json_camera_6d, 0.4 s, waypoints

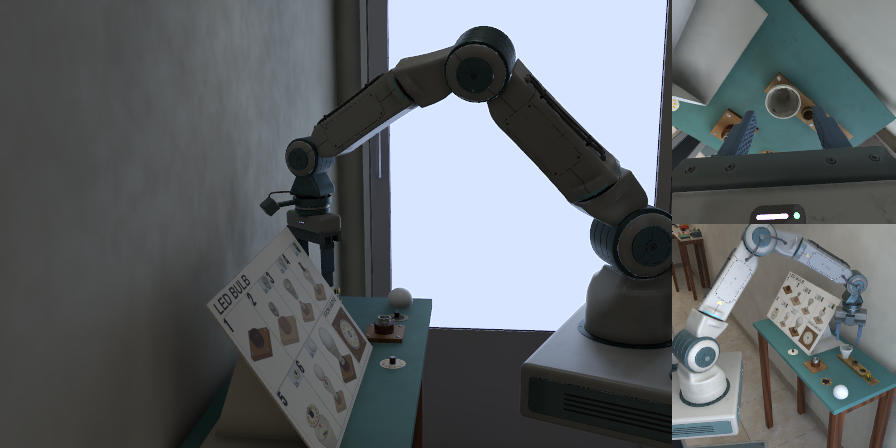R -38 97 1445, 4 98 21, -59 -15 79, 65. Camera 1276, -3 -97 -22
{"arm": {"position": [-0.038, 0.097, 1.445], "rotation": [-0.807, 0.156, -0.570, -0.589, -0.151, 0.794], "gripper": 0.065}}

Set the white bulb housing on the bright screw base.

{"arm": {"position": [-0.038, 0.141, 1.452], "rotation": [-0.810, 0.156, -0.565, -0.585, -0.153, 0.797], "gripper": 0.065}}
